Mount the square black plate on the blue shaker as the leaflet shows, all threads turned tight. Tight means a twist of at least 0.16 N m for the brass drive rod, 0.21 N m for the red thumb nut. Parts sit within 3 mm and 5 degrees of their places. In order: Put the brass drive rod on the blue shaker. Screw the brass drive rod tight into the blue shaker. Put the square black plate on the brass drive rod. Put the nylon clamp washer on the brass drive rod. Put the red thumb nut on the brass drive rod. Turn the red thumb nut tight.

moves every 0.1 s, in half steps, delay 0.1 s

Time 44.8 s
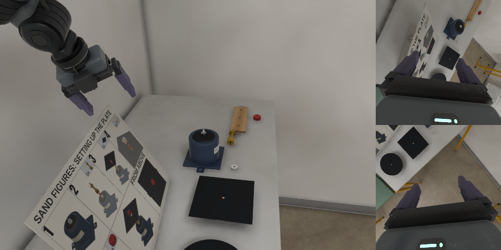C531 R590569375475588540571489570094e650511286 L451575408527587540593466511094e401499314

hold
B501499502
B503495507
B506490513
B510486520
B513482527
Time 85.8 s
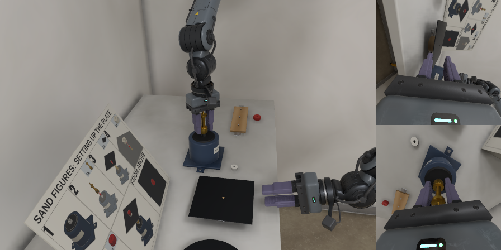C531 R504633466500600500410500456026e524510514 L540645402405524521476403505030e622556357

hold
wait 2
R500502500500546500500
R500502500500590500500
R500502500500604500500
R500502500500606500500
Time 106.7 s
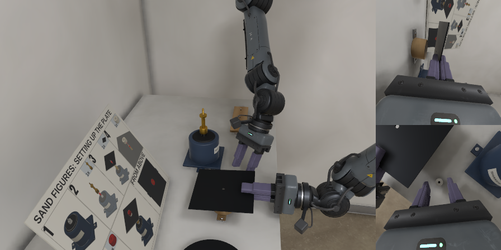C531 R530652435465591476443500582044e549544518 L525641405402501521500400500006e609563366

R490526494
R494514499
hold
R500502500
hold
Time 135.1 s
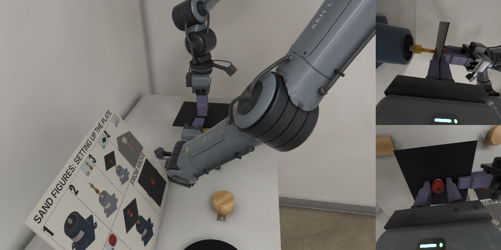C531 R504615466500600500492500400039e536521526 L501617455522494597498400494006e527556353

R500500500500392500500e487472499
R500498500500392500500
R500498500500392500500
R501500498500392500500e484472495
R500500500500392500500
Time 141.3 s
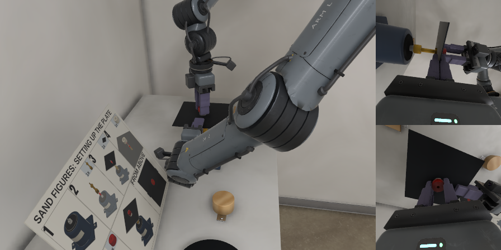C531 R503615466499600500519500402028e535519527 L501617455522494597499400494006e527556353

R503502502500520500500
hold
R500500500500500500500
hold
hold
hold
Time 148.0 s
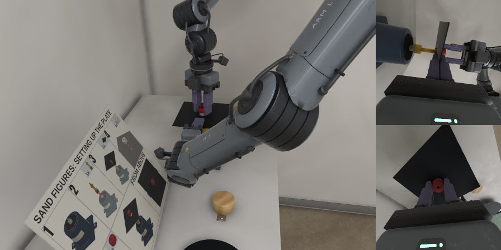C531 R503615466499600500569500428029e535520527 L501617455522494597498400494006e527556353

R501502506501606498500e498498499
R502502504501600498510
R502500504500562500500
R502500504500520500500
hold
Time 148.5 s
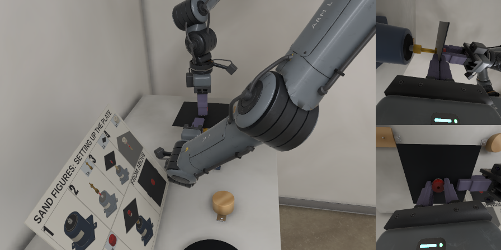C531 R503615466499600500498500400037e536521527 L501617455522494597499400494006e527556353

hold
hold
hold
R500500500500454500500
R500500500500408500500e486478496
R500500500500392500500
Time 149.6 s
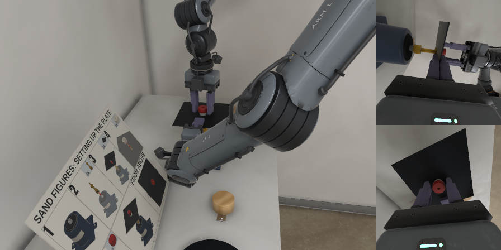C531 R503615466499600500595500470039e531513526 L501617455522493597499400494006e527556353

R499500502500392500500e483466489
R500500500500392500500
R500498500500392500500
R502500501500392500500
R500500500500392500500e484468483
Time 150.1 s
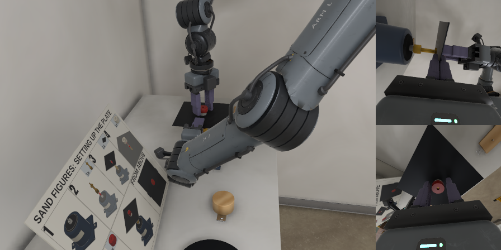C531 R504615466500600500574500567039e527505523 L501617455522494597499400494006e527556353

R500500500500392500500
R500498500500392500500e492482490
R500500500500392500500e496490495
R500500500500392500500e500500500
R498500499500392500500e500500500
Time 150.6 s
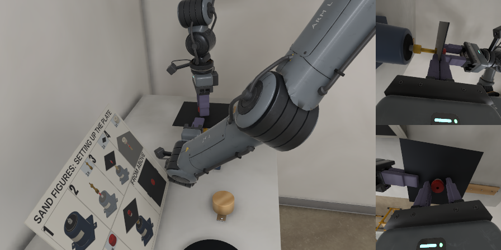C531 R504615466500600500479500598039e524499520 L501617455522493597499400494006e527556353

R500500500500392500500e498496496
R499500502500392500500e500500500
R500500500498392499500e505506508
R500500500498392499500e500500500
R500500500500392500500e500500500
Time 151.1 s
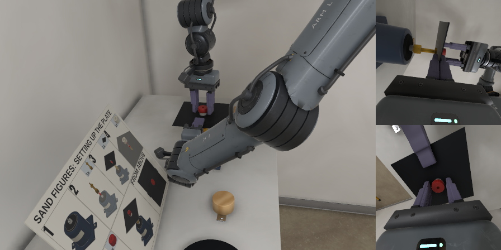C531 R504615466500600500405501531039e524499520 L501617455522493597498400494006e527556353

R500500500500390500500
R500500500500390500500
R497498501500398500500
R500500500500438500500
hold
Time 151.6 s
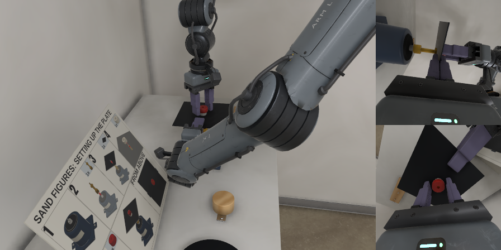C531 R503615466500600501421500439039e522495517 L501617455522493597499400494006e527556353

hold
R499498502500500500461
hold
R500500500
hold
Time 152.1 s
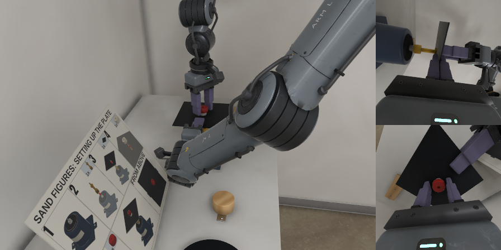C531 R504615466500600501424500436039e522494516 L501617455522493597499400494006e527556353

hold
hold
hold
hold
R502500501500546500500
R502500501500592500500
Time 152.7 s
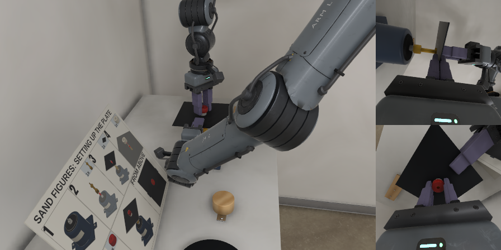C531 R503615466500600500420500440029e522494516 L501617455522494597499400494006e527556353

R502500501500606500500
R500500500500608500500
R500500500500608500500
R500500500500608500500
R500500500500608500500
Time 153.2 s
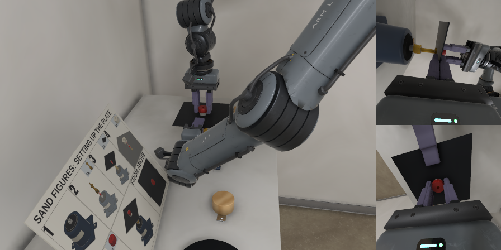C531 R504615466500600500407500536029e526503522 L501617455522494597499400494006e527556353

R497500501500608500500
R497500501500606500500
R497500501500608500500
R497500501500608500500
R496500502500606500500e511522505
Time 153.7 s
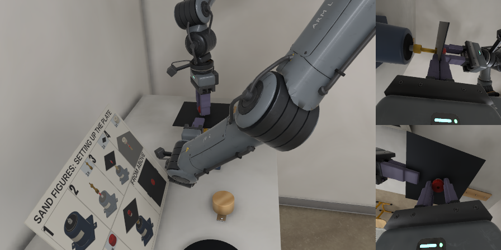C531 R504615466500600500484500599029e530512525 L501617455522493597498400494006e527556353

R496500502500608500500
R496502502500608500500
R498502503502608501500
R498502503502608501500
R497502505500606500500e506510501
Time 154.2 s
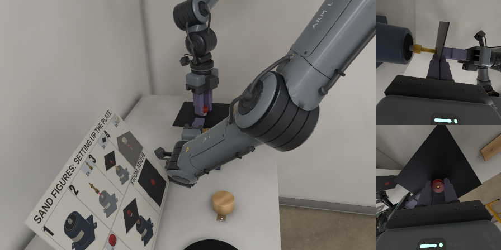C531 R504615466500600499577500564029e534519527 L501617455522494597498400494006e527556353

R497502505500606500500e500498500
R499502506500608500500e498496499
R499502506501608498500e498500499
R500502504501608498500e498500499
R500502504501608498500e500500500
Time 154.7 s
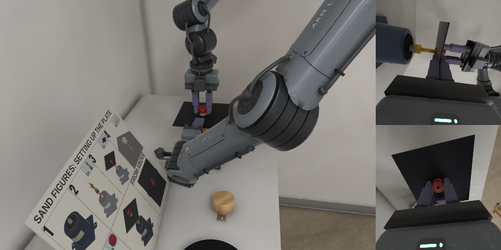C531 R503615466500600499594500467029e535520527 L501617455522494597499400494006e527556353

R501502506501606498500e498498499
R501502506501606498500e498498499
R501502506501608498500e498498499
R502502504501602498510e498498499
R502502504501562498500
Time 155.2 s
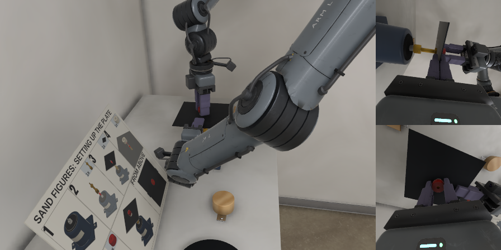C531 R503616466499600500521500402029e535520527 L501617455522494597499400494006e527556353

R502502504501520498500
hold
hold
hold
hold
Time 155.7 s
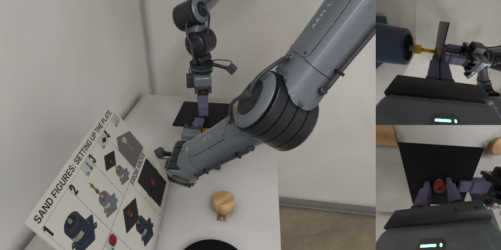C531 R504616467500600500503500400039e535520527 L501617455522493597499400494006e527556353

hold
hold
R500500500500456500500
R500500500500412500500
R498498499499398502500e485472498
R501500498500398500500
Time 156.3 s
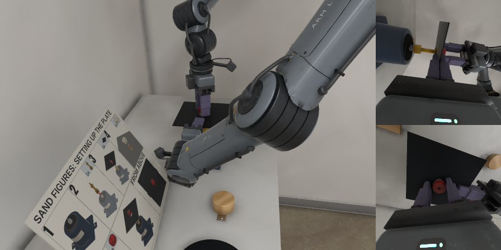C531 R503616466500600500535500406039e534518526 L501617455522494597499400494006e527556353

R500500500500398500500
R501500498498398499500
R500498500500398500500e485470493
R500500500500398500500
R499500502500398500500
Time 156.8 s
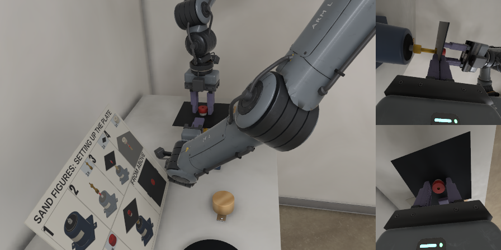C531 R504616466500600500597500478039e530511525 L501617455522493597498400494006e527556353

R500500500500398500500e484470488
R500500500500398500500
R500498500500398500500
R500498500500398500500e484468483
R500500500500398500500
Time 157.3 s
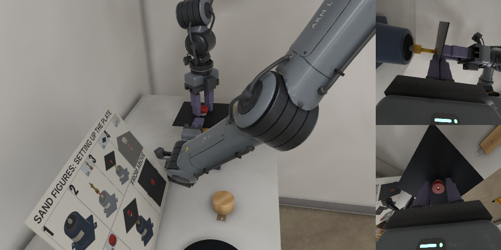C531 R504616466500600500573500569039e526503522 L501617455522493597499400494006e527556353

R500500500498398499500e494486494
R500500500498398499500e501496503
R500500500500398500500e500500500
R500500500499398502500e500500500
R500500500500398500500e500498500
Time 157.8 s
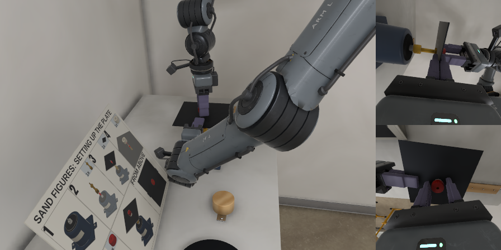C531 R504616466501600500483500598039e524499520 L501617455522493597498400494006e527556353

R499500502500398500500e499502497
R498500499500398500500e500500500
R500500500500398500500e500500500
R500500500500398500500e502504504
R500500500500398500500
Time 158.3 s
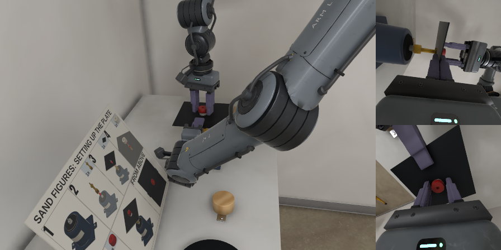C531 R504616466500600500408500540039e524499519 L501617455522493597499400494006e527556353

R500500500500396500500e500500500
R498498499498398499500
R502500501498398499500
R500500500500404500500
R500500500500442500500
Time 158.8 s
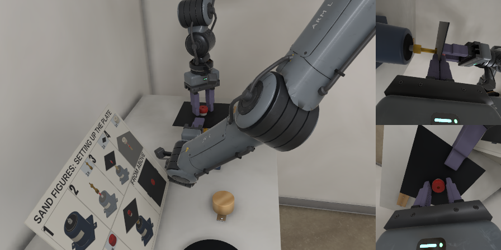C531 R504616466500600500416500445039e523497518 L501617455522493597498400494006e527556353

R500500500500480500500
hold
R500500500500502500461
hold
hold
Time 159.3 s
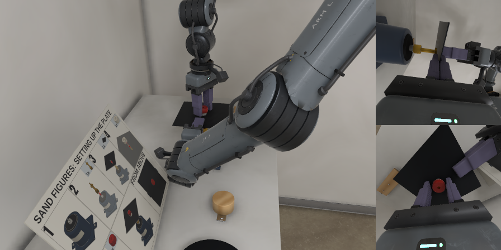C531 R504616466500600500433500425039e522494516 L501617455522494597499400494006e527556353

hold
hold
hold
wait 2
R502500501500546500500
R502500501500592500500
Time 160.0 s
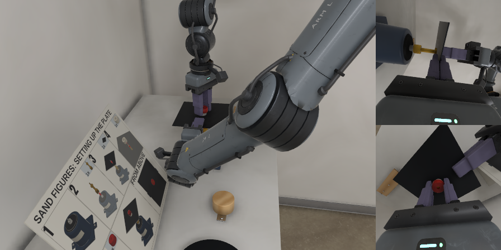C531 R503616466500600500429500429029e522495516 L501617455522494597499400494006e527556353

R502500501500606500500
R502500501500608500500
R500500500500608500500
R500500500500608500500
R499500502500608500500
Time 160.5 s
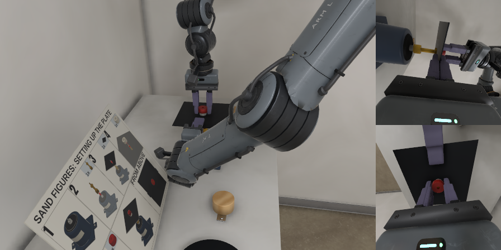C531 R504616466500600500403500523029e526503522 L501617455522494597499400494006e527556353

R499500502500608500500
R499500502500608500500
R499500502500608500500
R499500502500608500500
R499500502500608500500e513522506
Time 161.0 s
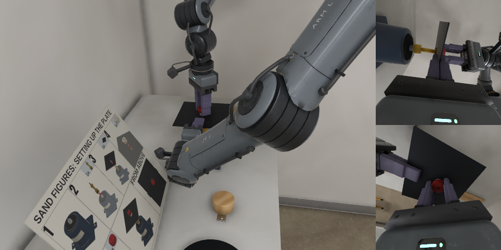C531 R504616466500600500471500596029e531512525 L501617455522494597498400494006e527556353

R499500502500608500500
R498500503500608500500
R498500503500608500500
R498500503500608500500
R498500503500608500500e503506502
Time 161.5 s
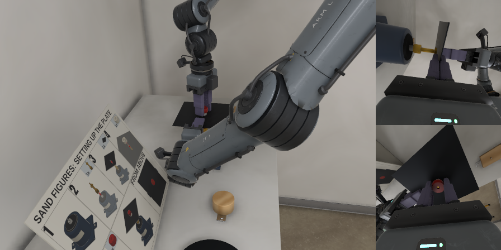C531 R504616466500600500568500574029e535519527 L501617455522494597499400494006e527556353

R498500503500608500500
R498500503500610500500e500500500
R500500504500610500500e498496499
R501500503500608500500e498496499
R499500502500608500500e498500499
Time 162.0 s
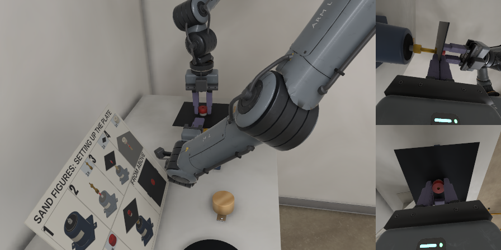C531 R504616466499600499598500479029e536521527 L501617455522494597499400494006e527555353

R499500502501600498500e498502499
R499500502501590498500e497498498
R499500502500582500500
R499500502500572500500e498498499
R499500502500558500500e492488497
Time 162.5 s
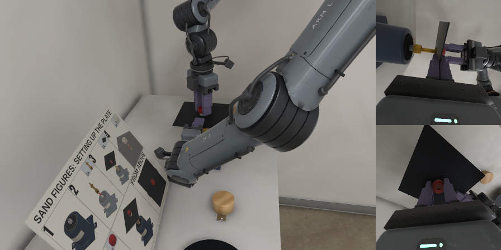C531 R504616466500600500548500412029e536521527 L501617455522494597499400494006e527556353

R497500501500546500500
R496500502500532500500
R496500502502522501500
hold
R498500503500506500500
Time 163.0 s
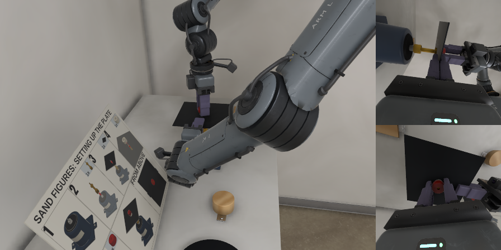C531 R504616466500600500519500402029e535520527 L501617455522494597499400494006e527556353

hold
hold
R499500502500500500500
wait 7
R499500502500500500517 L499500502500500500524
hold
hold
hold
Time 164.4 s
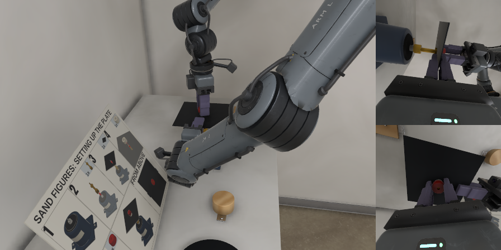C531 R504616466500600500518500402029e535521527 L501617455522494597499400494017e527556353

hold
R501500498
R501498498 L502500497
R500492500 L502500489
R499482502501500503500e492478505 L504500479
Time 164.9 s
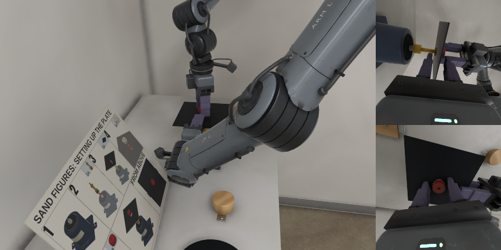C531 R504616466500600500518500402046e535521527 L501617454522494597499400494030e527556353

R502470501501496506500e489464510 L509500463
R508460503502490508500e496466518 L512500451
R520456503501478517500e509472531 L514498443
R527454505501466524500 L518496441
R535454508504458531500 L525492440
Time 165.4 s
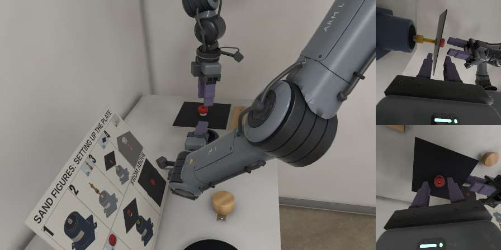C531 R507606467489599501530504405046e535513531 L504617442522494597499400494030e529555343

R538456507504454535500 L531488442502500501500
R539460505504456535500 L538484443
R535464505504460531500 L539482452
R524472503502470523500e546502540 L530486462
R515482502500482514500e538504530 L518490476
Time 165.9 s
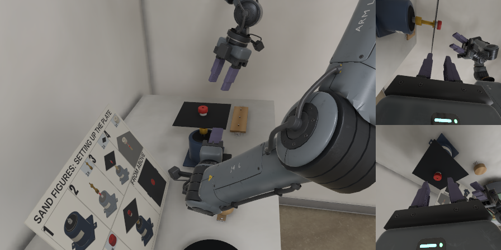C531 R516594469460592494561522424046e545509544 L513613427521494597499400494030e535551325

R506492501e519502514 L508494491
L501498498
R497500501500500500500
hold
hold
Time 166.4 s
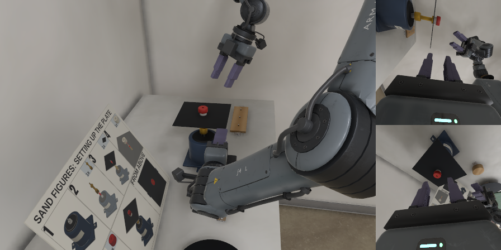C531 R517593469457590492564525427046e550510548 L515612425522493597499400493030e537550322

hold
hold
hold
hold
hold
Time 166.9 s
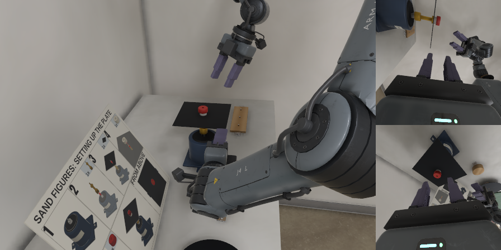C531 R517593469457590492564525427046e550509549 L515612425522493597499400493030e537550322

hold
hold
hold
hold
hold
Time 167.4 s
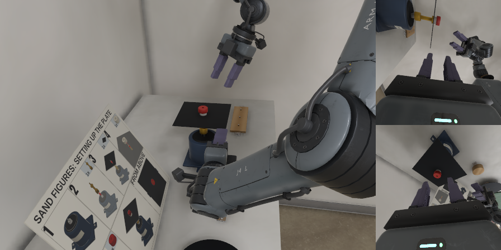C531 R517593469457590492564525427046e550509549 L515612425522493597499400493030e537550322

done
